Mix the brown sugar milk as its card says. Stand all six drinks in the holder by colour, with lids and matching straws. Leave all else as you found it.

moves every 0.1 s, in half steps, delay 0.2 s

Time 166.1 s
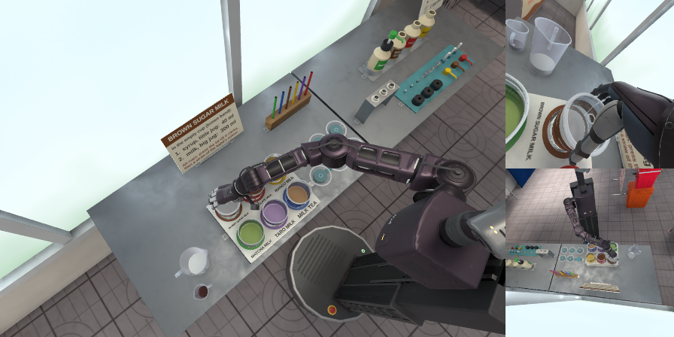C568 R483760318501600499402501482081t507485601i520591602m502592602r487589600l476595580e567701345

Rt498491495i501505498m501506499r500505498
Rt499494497i500505498m501505499r500505498
Ri499505497m501501500r501503499
Rt500498499i499505498m501500501r501501500
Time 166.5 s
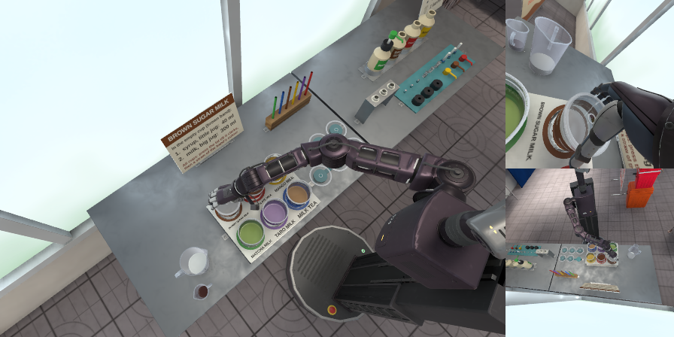C568 R483760318501600499402501482081t506480598i521594601m502598601r486593599l476596580e567701345

Ri499502499
Ri499499501
Rt499497498i499500501m500500501r501500501
Ri499500501
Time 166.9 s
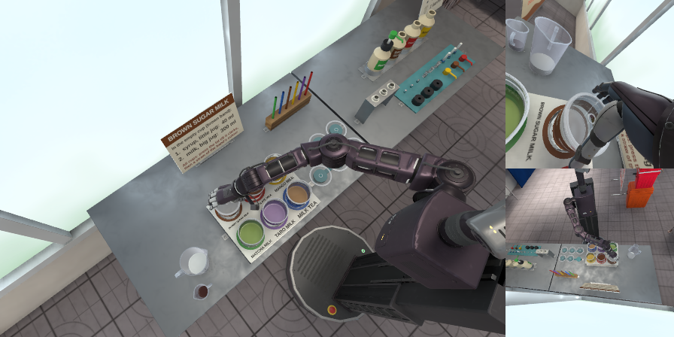C568 R483760318501600499402501482081t506478597i520600598m503599602r488595598l476596580e567701345

Ri500502499
Ri500503498m500501500r500501500
Ri500502499m500502500r500502500
R500498498
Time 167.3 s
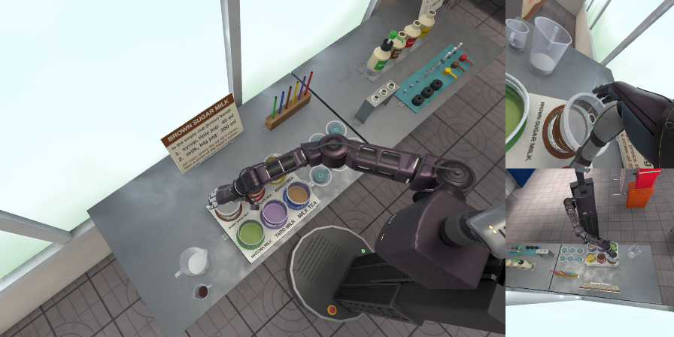C568 R483760318501600499402501482081t505476596i519600599m503599603r489595599l476596580e567701345

R498496498502500502500m500502500r500502500
R497484496i500502499m500502500r500502499
R500468498i500502499r500503499
R500466498i500502499m500502500
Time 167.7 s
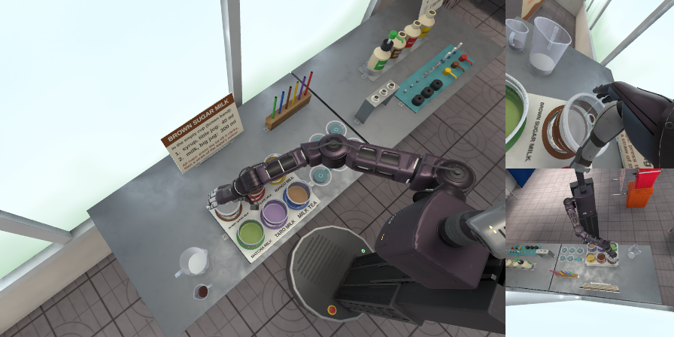C568 R482760318500600500402500482081t505476596i519602598m503602603r489598599l476596580e566701345

R502480500i500502499m500501500
R502494498r500502500
hold
Ri500501499r500502499
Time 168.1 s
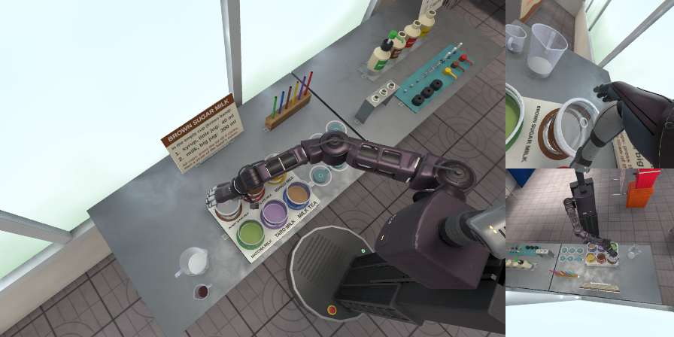C568 R482755318500600500402500482081t505476596i519604597m503604602r488601598l476596580e566698346

R502498498t507516508i499487507m500481503r501485505l500495504
R502496502t508517509i498481509l500490507
R503494508m500484502r501482504
Ri499491503r500495501
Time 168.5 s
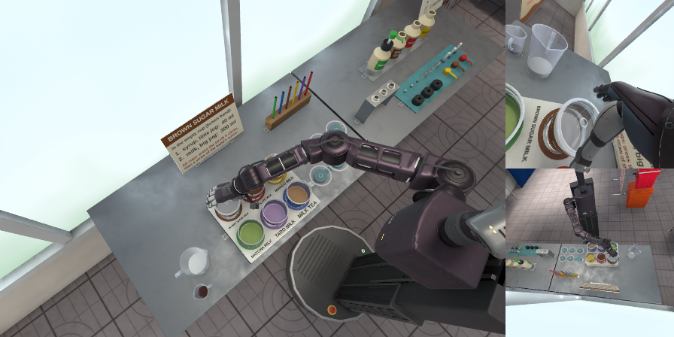C568 R482755318500600500402500482081t506478597i519601598m503600604r489600598l476595581e566698346

Ri500495501m500495500r500495500
R502502500i500496500
R502504500i500499500m500499500l501496502
R502506498t500518503i500489501m500494500
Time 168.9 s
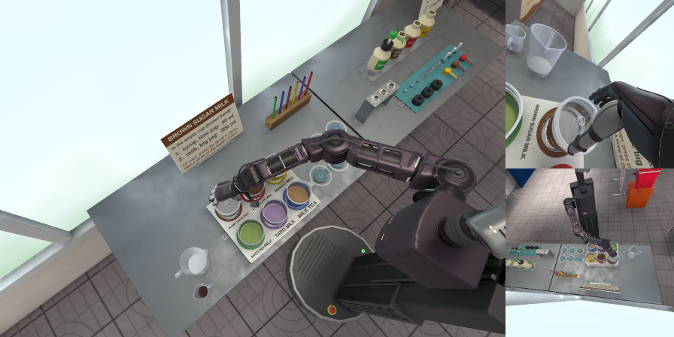C568 R482754319500600500402500482079t513493604i517584606m503584605r489585602l476586587e567698347

R502508498t500506501i500498500m500499500
R502512498t500518502i500492501m500495500
R502514498t500498500i500502500m500501500
R502518498t500493498i500504499m500503500
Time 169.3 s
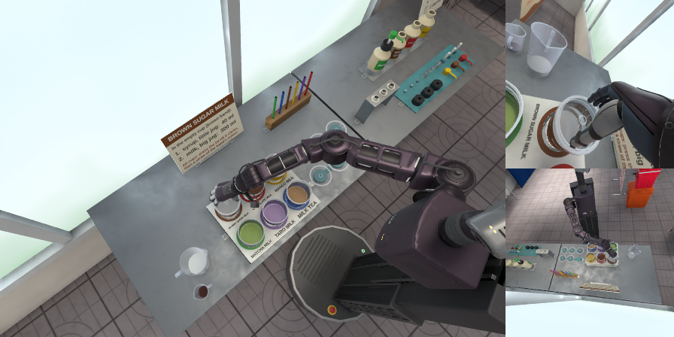C568 R482756320500600500402500482062t513503606i518576606m503579605r489582602l477582589e567699347

R502524498t500491497i500506499m500503500
R500528498t500495499i500502499m500501500
R502530500t501506501i500496501m500500501
Rt501508501
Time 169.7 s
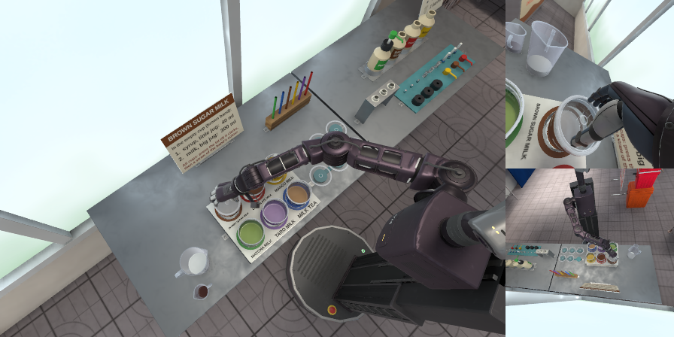C568 R482757319499600500402499482066t512501605i518580606m503579605r489582602l477582589e567699346

R502530502t501506500i500498500m500502501
Rt501503500
Rt501501500i500499500m500502501
Rt501500500
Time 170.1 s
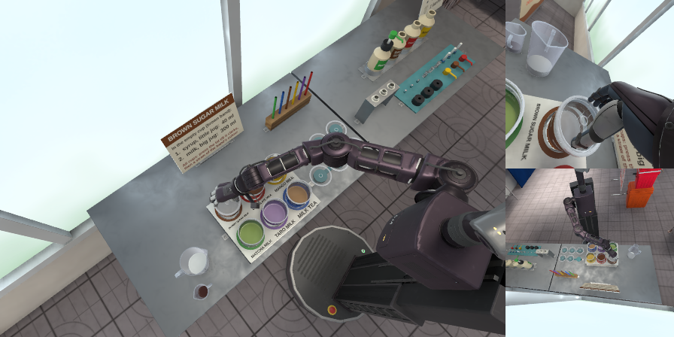C568 R482757319499600500402499482066t511500605i517580606m503578604r489582602l477582589e566700345

R504514501t502498500i500501500m500504501r500501500l500502499
R507484503500498498500t501491498i500508498m500511499r500508498l499507496
R526468512500488500500t501482495i500515495m500516497r500514496l499512493
R559466524500476502500t501482494i500516494m500516496r500515495l500509494e543476582
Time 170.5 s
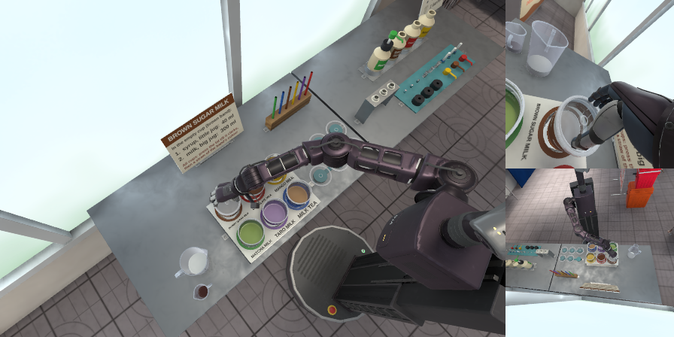C568 R482757319500600500402500482066t511501605i517581606m503579604r489582602l477582589e567700346

R587482534500466500500i500511495m500511496l500507495e559484593
R598492536498462500500l500504497e566490590
R596496536498460498500e571498579
R596496536500460498500
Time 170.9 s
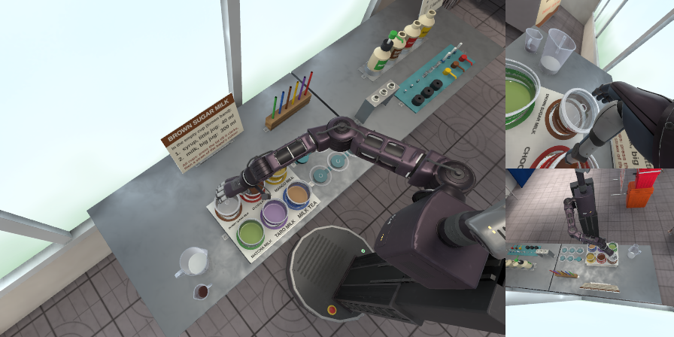C568 R492752324499600501405500468081t513483600i518597600m503597601r489598598l476593582e574696359

R596496536500460498500
R595496534500462500500
R595498534500462498500
R595498534500460498500
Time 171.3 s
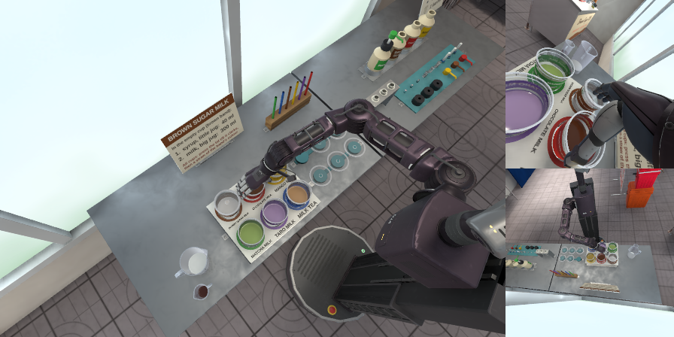C568 R511751332499600500417500444081t513481599i518598599m503599600r489599597l476596580e588696374

R595498534500460498500
R596496536500460498500
R596496536500460498500e576494529
R596498536500460498500e571492524
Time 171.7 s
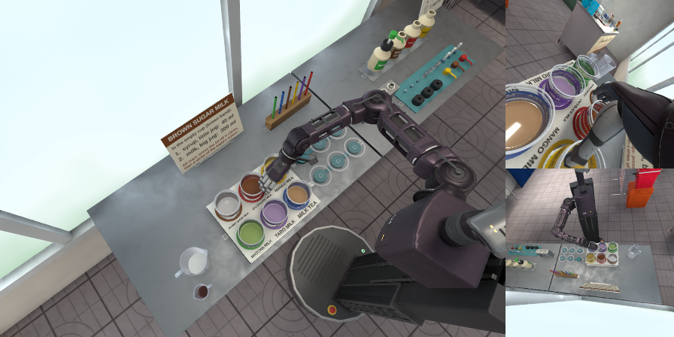C568 R530751339499600500435500424081t513481599i518598599m503599600r489599597l476596580e604697383

R595498534500462500500e571490520
R593498535500462500500e572494516
R593504535500460498500
R594512537500460498500
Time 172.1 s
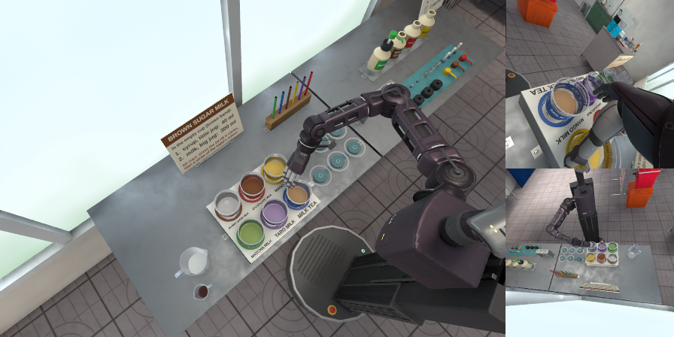C568 R549750347499600500458500409081t513481599i518598599m503599600r489599597l476596580e619695388

R591530535500462498500
R587550534502464498500
R572574528502470498500
R552592519500478500500
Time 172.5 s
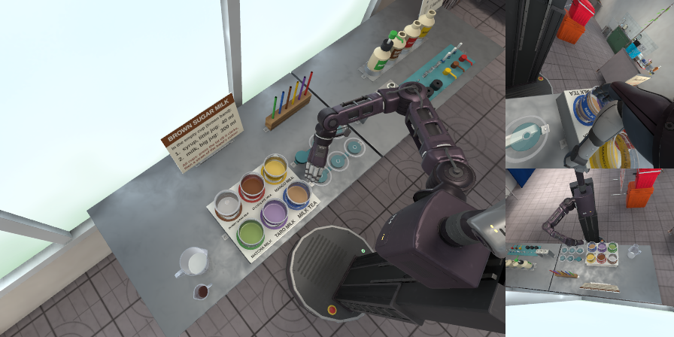C568 R567753354499600500483500401081t513481599i518598599m503599600r489599597l476596580e632696390

R532604511500486500500e498538490
R517610505e484540489
R506588501
R502546498502498500500
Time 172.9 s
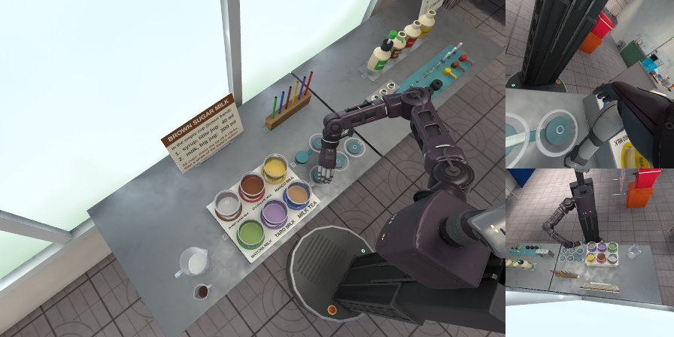C568 R579770359499600500500500400081t513481599i518598599m503599600r489599597l476596580e637701389

hold
hold
hold
hold
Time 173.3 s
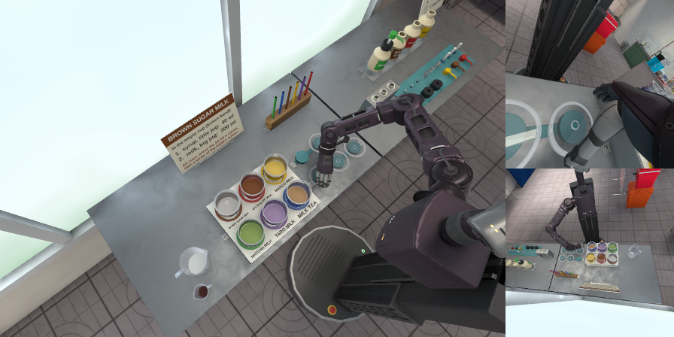C568 R580782359500600500501500400081t513481599i518598599m503599600r489599597l476596580e634706387

hold
R498498498
hold
hold
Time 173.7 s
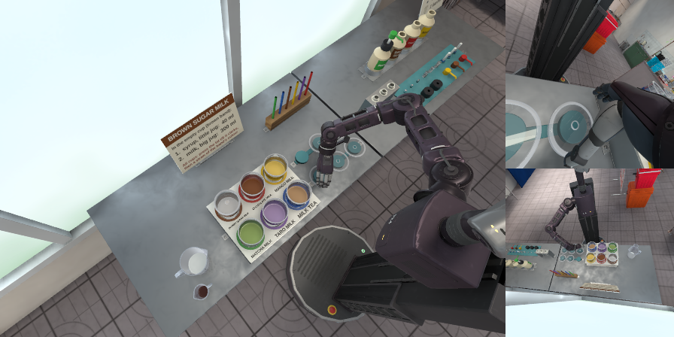C568 R580782359500600500501500400081t513481599i518598599m503599600r489599597l476596580e634706387

hold
R502530502500502500500
R503558506
R503560504
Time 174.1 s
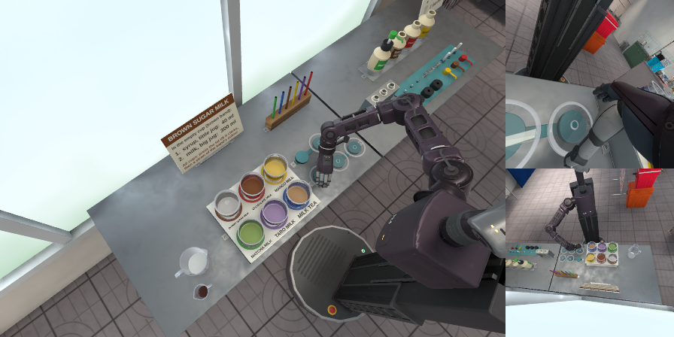C568 R580782359500600500501500400081t513481599i518598599m503599600r489599597l476596580e634706387

R500544502500500500500
R500524498
hold
hold
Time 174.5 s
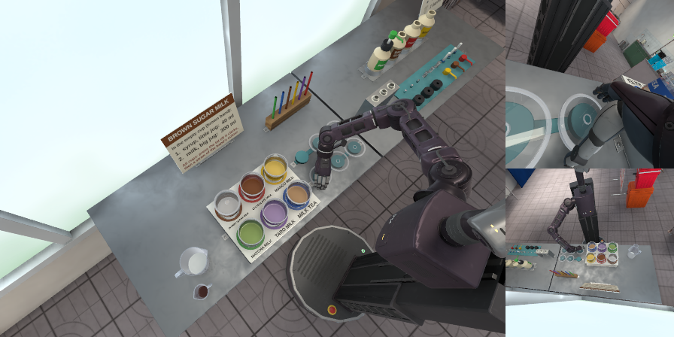C568 R580792360500600500501500400081t513481599i518598599m503599600r489599597l476596580e631712385

hold
Rt493502501i501498502m500496502r500495502
Rt494508503i501495502m500495501r499495502
Ri502495502m499494501r497494502
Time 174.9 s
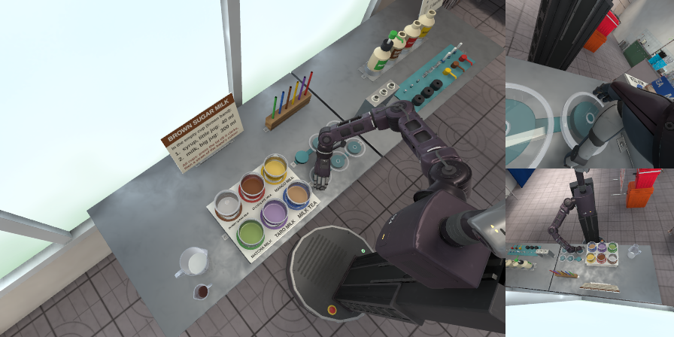C568 R580794360500600500500500400081t513481599i518598599m503599600r489599597l476596580e631712385

Rt500509503i502495502m499494501r497494502
Rt501511504i502495502m499495501r498494502
Rt500510503i502494502m500494501r500494502
Rr500494501
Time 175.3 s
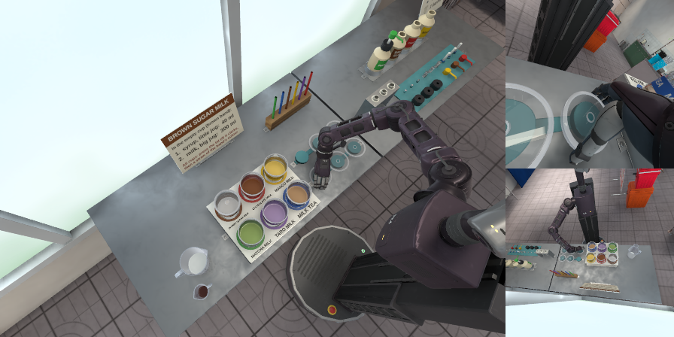C568 R580794360500600500500500400081t507486601i519594601m502594601r487592599l476596580e631712385

Ri500496501
Rt500510503r500495501
Rr500497501
hold
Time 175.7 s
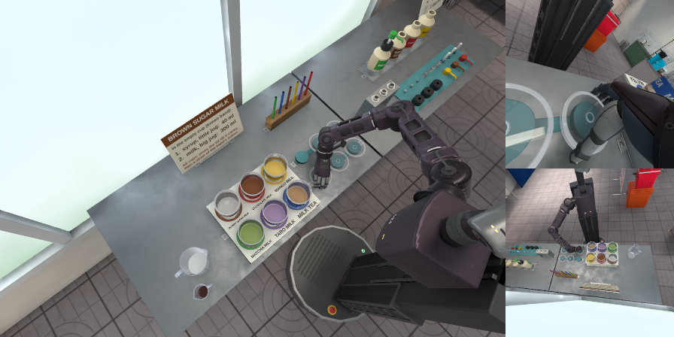C568 R580793360500600500500500400081t507486601i521592602m502593601r487588601l476596580e631712385

hold
R500470498
R500438498
R500408498e524450520
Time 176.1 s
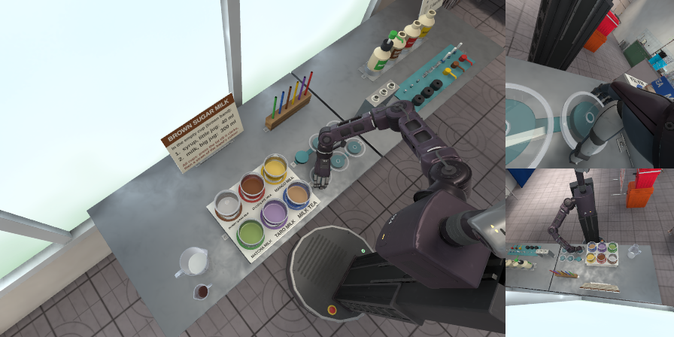C568 R580793360500600500500500400081t507486601i521592601m502593601r487588601l476596580e631712385

R497394496e524444520
R493384493500504498500
R485386486500506498500
R471394473498512500500
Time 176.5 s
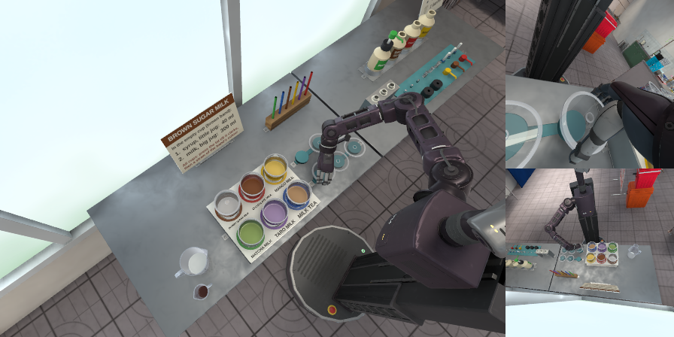C568 R580778360500600500500500400081t508486601i521592601m502593601r487588601l476596580e635704388

R456408457498518500500
R437428442500524500500
R423452430500528500500e441488500
R418476423500532500500
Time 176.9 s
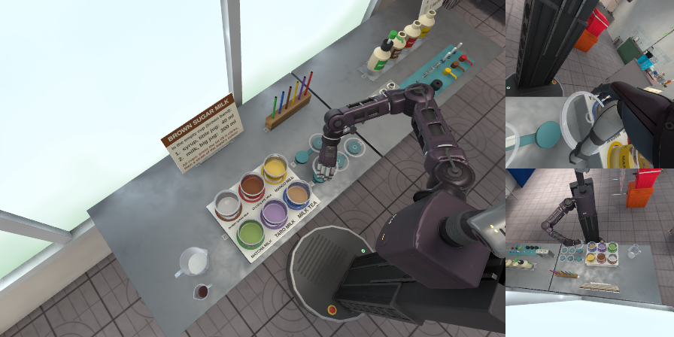C568 R575756356500600500492500400081t508486601i521592601m502593601r487588601l476596580e636696390

R415492419500534500500
R415502419498536500500
R415504419498534500500
R415506419500534500500e412506473
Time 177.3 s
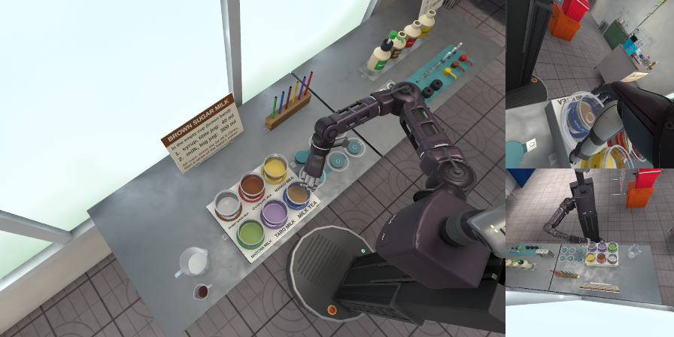C568 R559750341500600501472501404081t508486601i521592601m502593601r487588601l476596580e623695389

R413506418500534502500e411504467
R413506420500536502500e412508459
R415508419500536500500e415512452
R413508420500536500500e411508442
